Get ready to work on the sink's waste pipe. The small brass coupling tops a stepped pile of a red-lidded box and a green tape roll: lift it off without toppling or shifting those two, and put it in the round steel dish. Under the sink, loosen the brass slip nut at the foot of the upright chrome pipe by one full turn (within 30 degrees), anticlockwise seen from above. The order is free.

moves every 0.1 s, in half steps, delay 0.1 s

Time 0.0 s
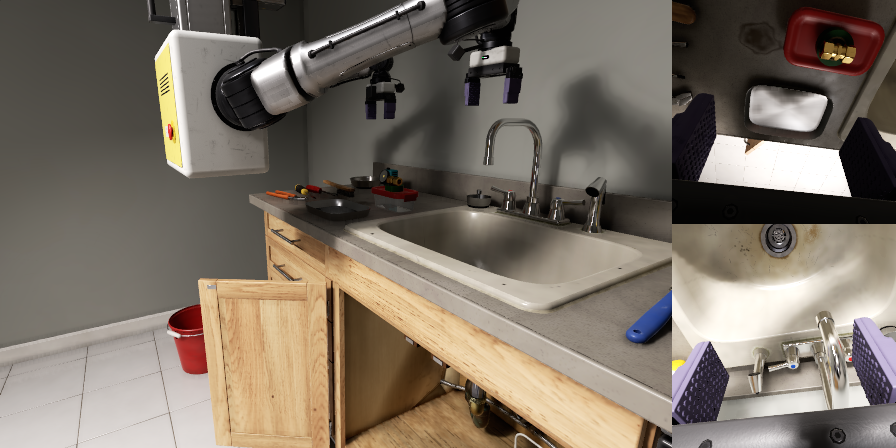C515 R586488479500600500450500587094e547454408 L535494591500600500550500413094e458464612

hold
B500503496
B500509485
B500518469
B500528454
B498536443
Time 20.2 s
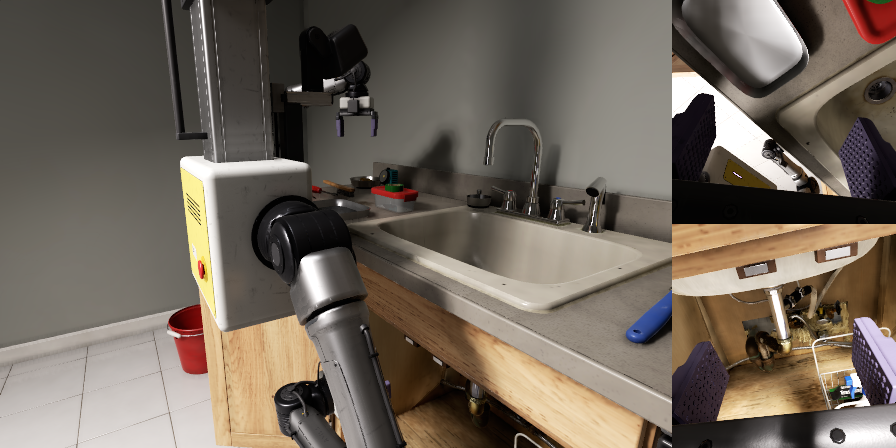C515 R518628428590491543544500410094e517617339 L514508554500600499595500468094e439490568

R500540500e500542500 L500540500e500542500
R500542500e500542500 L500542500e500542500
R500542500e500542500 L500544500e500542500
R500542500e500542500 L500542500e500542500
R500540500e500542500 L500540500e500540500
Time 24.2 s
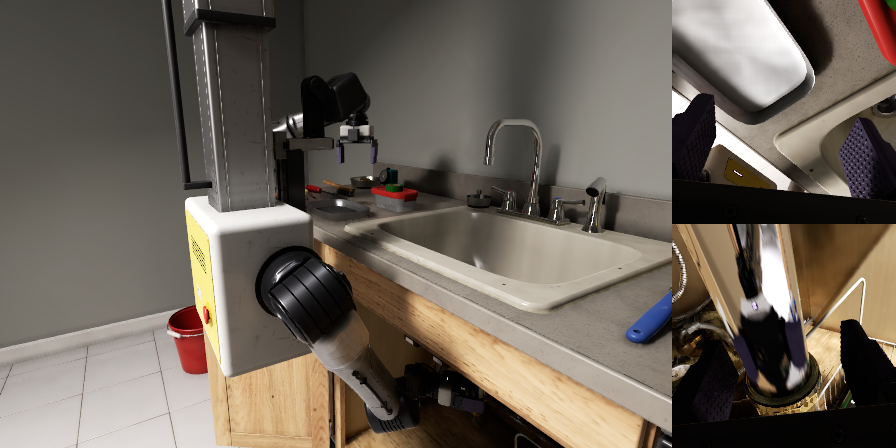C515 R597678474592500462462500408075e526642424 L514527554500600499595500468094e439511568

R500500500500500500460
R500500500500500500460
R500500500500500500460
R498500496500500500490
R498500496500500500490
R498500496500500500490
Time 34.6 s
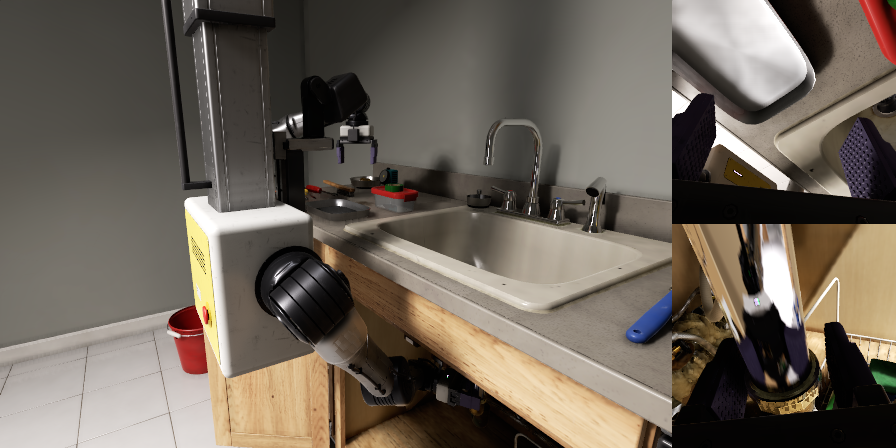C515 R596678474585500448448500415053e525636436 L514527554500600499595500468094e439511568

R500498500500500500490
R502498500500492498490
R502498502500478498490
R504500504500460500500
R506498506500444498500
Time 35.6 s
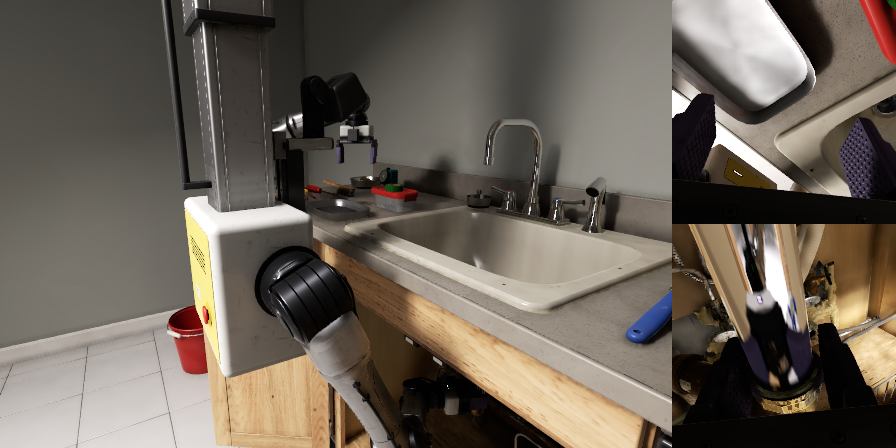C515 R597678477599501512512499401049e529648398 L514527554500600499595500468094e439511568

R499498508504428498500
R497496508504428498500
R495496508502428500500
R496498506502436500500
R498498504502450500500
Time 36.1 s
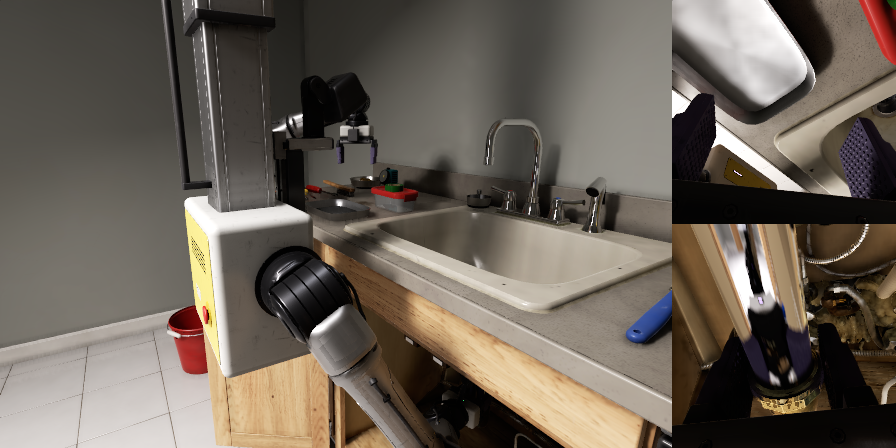C515 R595678479571500571571499429049e544639377 L514527554500600499595500468094e439511568

R500498502500470502500
R500498502500488502500
R502498500
hold
hold
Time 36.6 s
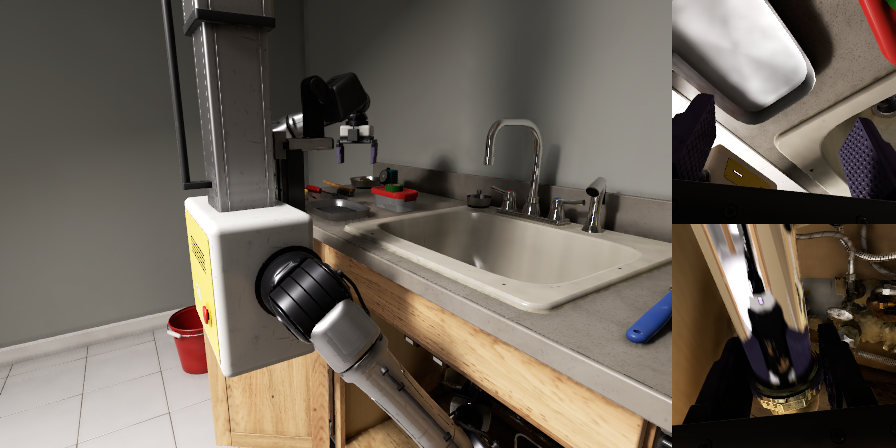C515 R595678480551500586586500449049e552632375 L514527554500600499595500468094e439511568

hold
hold
R504496500
hold
hold
R504496500500500500519
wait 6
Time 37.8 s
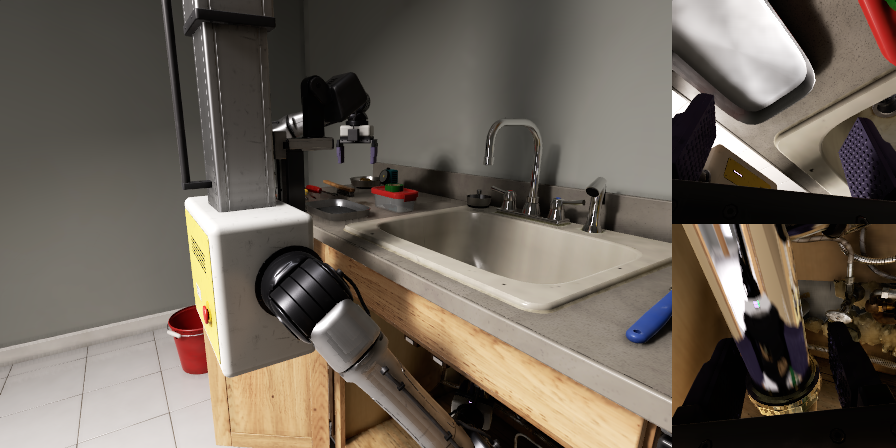C515 R596677480551500586586500449066e552632375 L514527554500600499595500468094e439511568

hold
R500502500500508500500
R504500500500522500500
R502498498502540500500e457538511
R502500496502556500500
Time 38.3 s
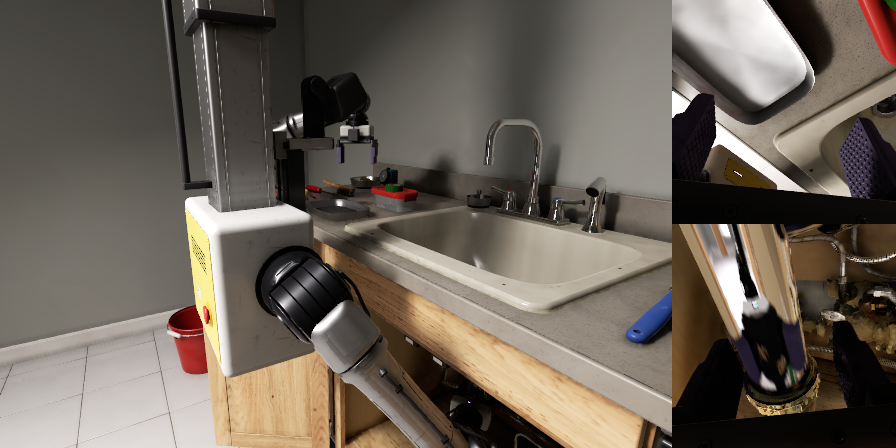C515 R596677480557500582582500443068e549635375 L514527554500600499595500468094e439511568

R504502494500568500500
R505502492500572500500
R505500492500574500500
R505500490500574502500
R503500490500574502500
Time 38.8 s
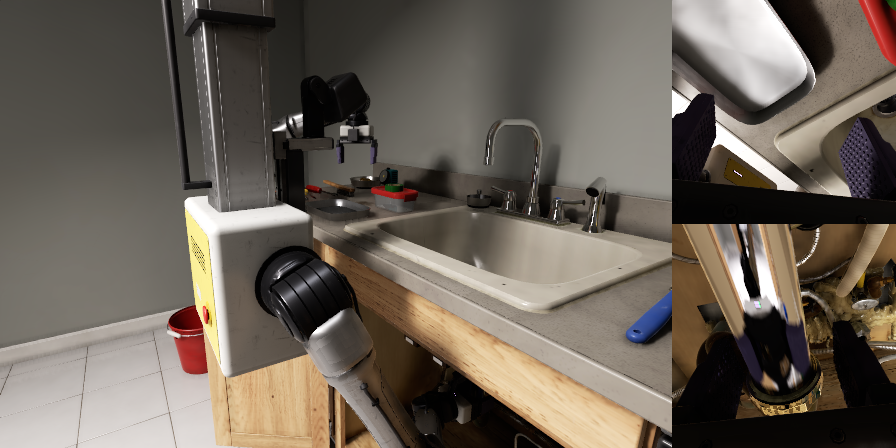C515 R597677478593499537537500407068e533647388 L514527554500600499595500468094e439511568

R501500490500574500500
R501498492500574498500
R500498494500574498500
R498498494500564500500
R496496496500550500500
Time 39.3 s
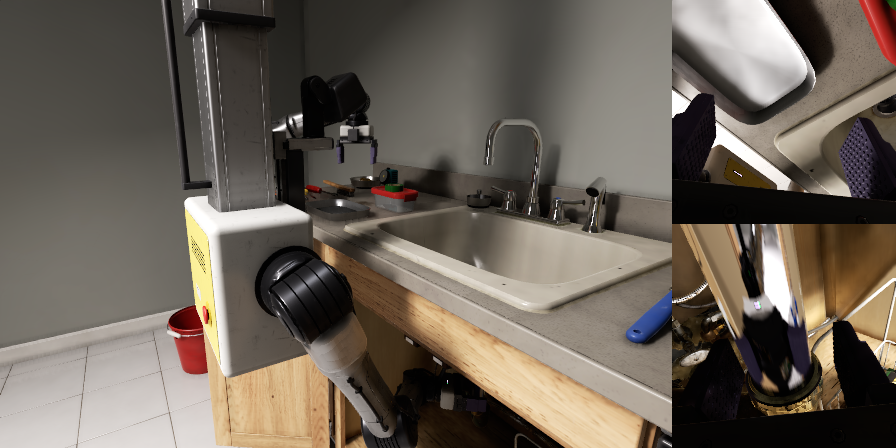C515 R597678475596500471471500404068e524645419 L514527554500600499595500468094e439511568

R496496496500532500460
R496498498500516500460
R498500498500504500460
hold
R500498500500500500460
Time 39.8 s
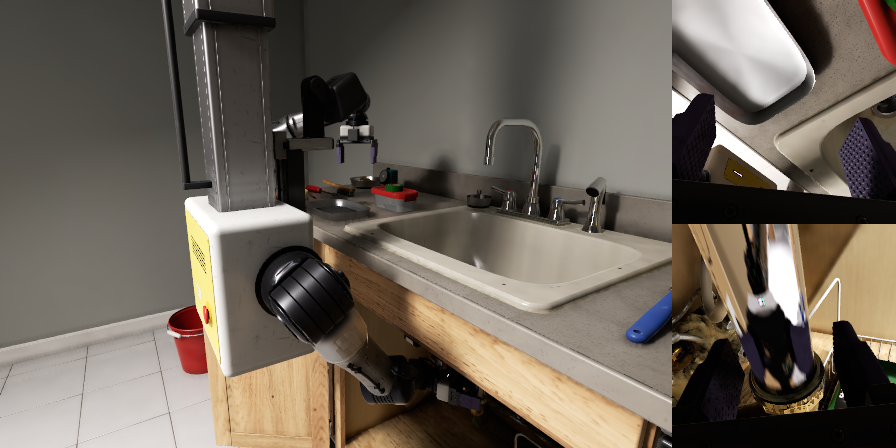C515 R596677474585500448448500415067e525636436 L514527554500600499595500468094e439511568

R502498502500500500460
R502500502500500498460
R502500502500500498490
R502500502500492500490
R504500504500478500490
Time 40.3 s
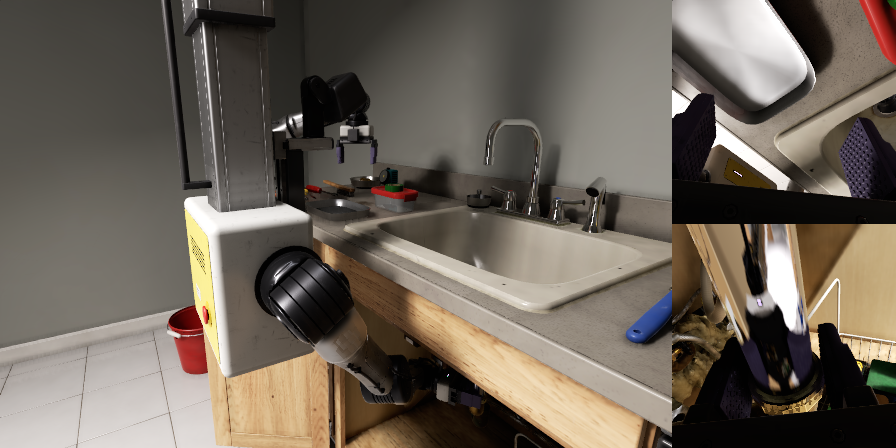C515 R596677474585500447447500415049e525635437 L514527554500600499595500468094e439511568

R506500506500458500500
R505500508500440498500
R505498508500430498500
R503498510502428498500e528526368
R503498510502428498500
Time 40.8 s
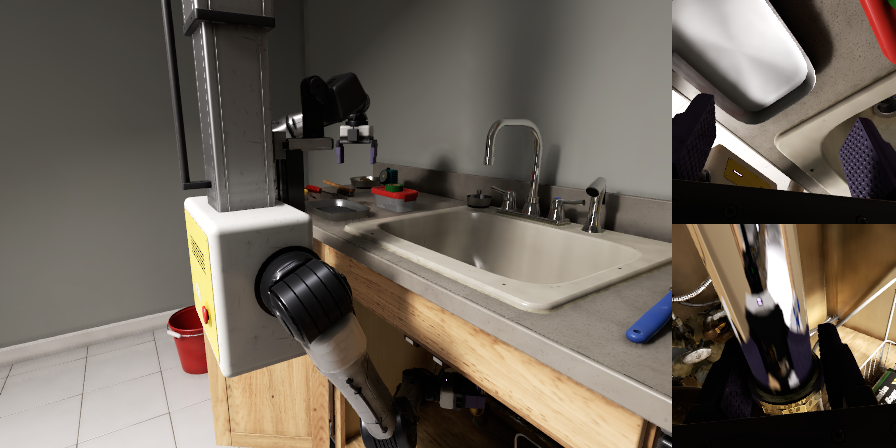C515 R597677476599501486486499401049e524648411 L514527554500600499595500468094e439511568

R501498510502428498500
R499498510502428498500
R499498508504426498500
R497498508504426498500
R497496508504428500500
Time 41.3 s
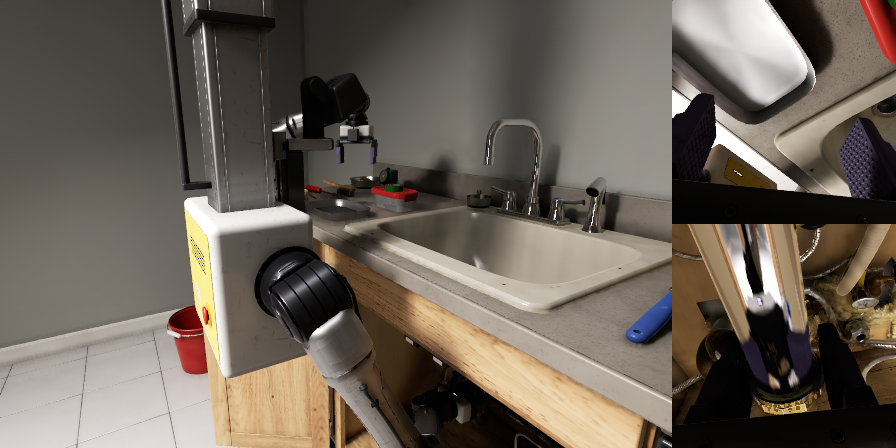C515 R596677479587501550550499413049e536645383 L514527554500600499595500468094e439511568

R498498506502438500500
R498498504502450502500
R500498502500468502500
hold
hold
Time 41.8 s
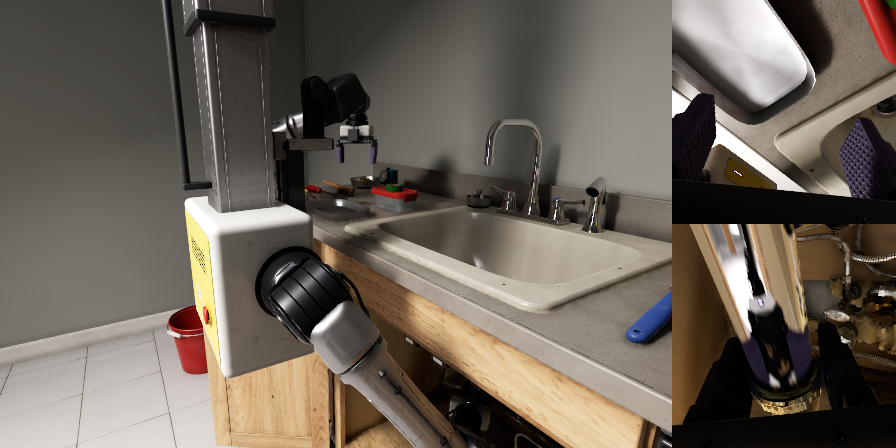C515 R595677480552500586586500448049e551634374 L514527554500600499595500468094e439511568

R504498498
hold
R504498498500500500519
hold
hold
hold
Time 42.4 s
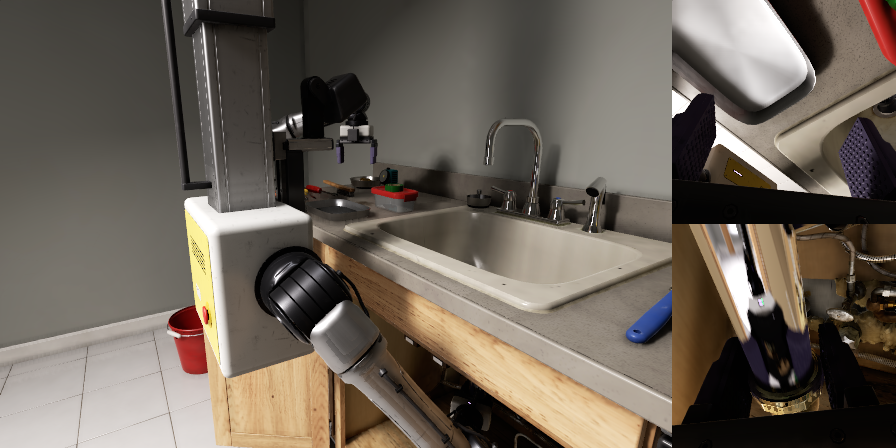C515 R595677480551500586586499449054e551633374 L514527554500600499595500468094e439511568

hold
hold
R493500491500502502526
R486496477500508502500
R469490455500518500500
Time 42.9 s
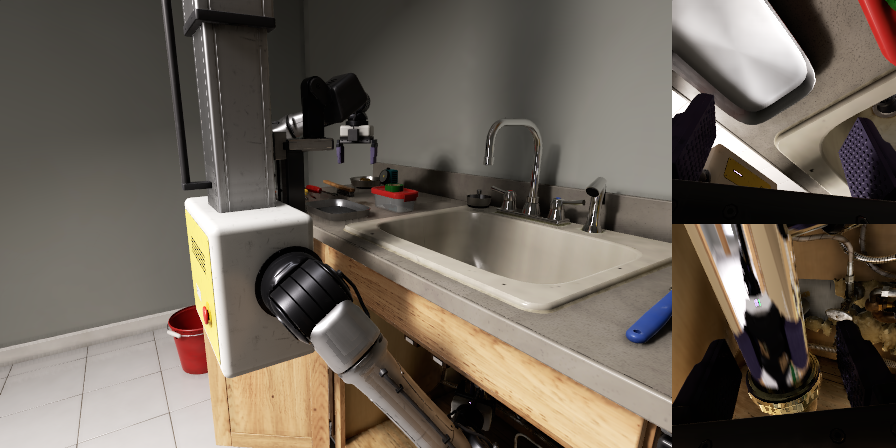C515 R595677479551500586586500449077e551633373 L514527554500600499595500468094e439511568

R453486438500526498500e455518436
R435480433500530500500e449518434
R425470438500532500500e445518439
R420462452502530500500
R415458463502528498500
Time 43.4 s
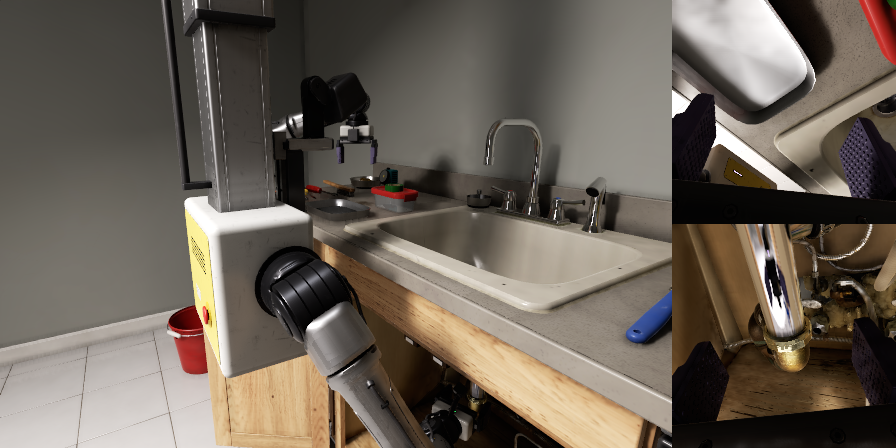C515 R581672464569501572572500431094e539638358 L514527554500600499595500468094e439511568

R412458469500528498500
R414460473500526500500
R426464476502522500500
R445472482502518498500
R469482490500512498500e480510500
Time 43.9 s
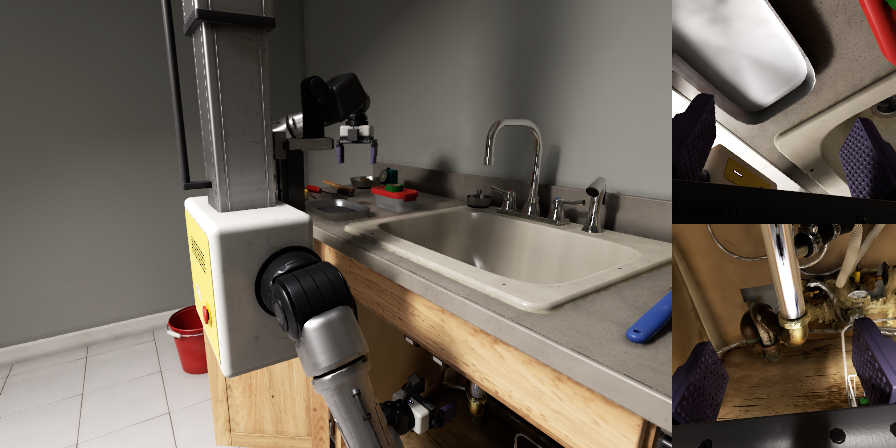C515 R559662456584501554554500416094e524643352 L514527554500600499595500468094e439511568

R488492497
hold
hold
hold
hold
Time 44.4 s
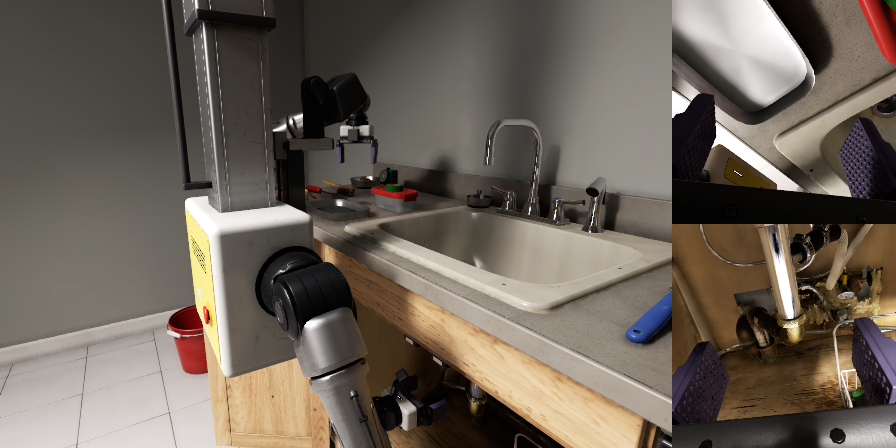C515 R555660455587500549549500413094e521645352 L514527554500600499595500468094e439511568

hold
R498502502
hold
hold
R498500500
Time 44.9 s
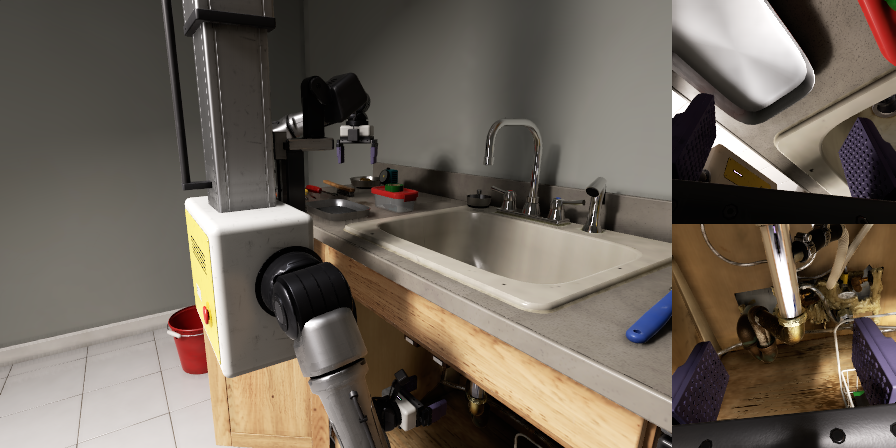C515 R555660455587500549549500413094e521645352 L514527554500600499595500468094e439511568

hold
hold
hold
hold
hold
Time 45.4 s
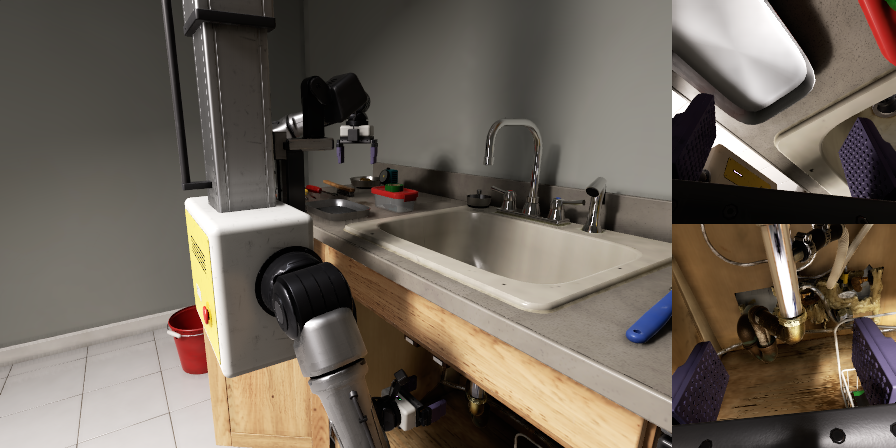C515 R554660455587500549549500413094e521645352 L514527554500600499595500468094e439511568

hold
hold
hold
hold
hold
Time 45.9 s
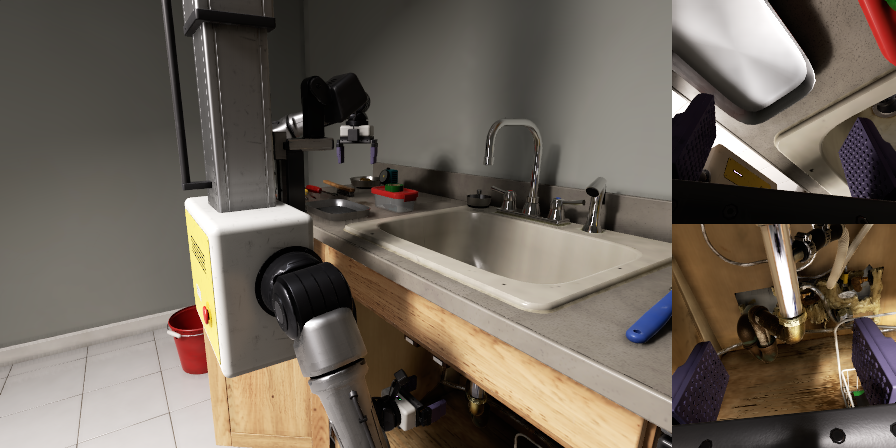C515 R554660455587500549549500413094e521645352 L514527554500600499595500468094e439511568

done
